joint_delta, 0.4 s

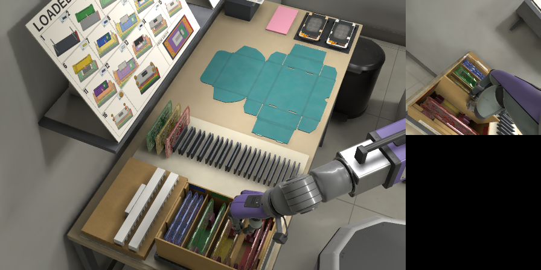R joints -64 85 59 -29 -60 54, 388 532 160, -1 -1 -100, 95 33 -1, 0, tips 15 41 121, 23 54 121, 6 54 122, -8 28 65, -16 31 56. Torso joints 672. Base. Camera 90 1018 1205, 42 -48 -77, -76 -65 0

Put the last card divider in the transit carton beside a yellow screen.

R500466503490530520500t502510496i499495498m500495498r500500498l500500501
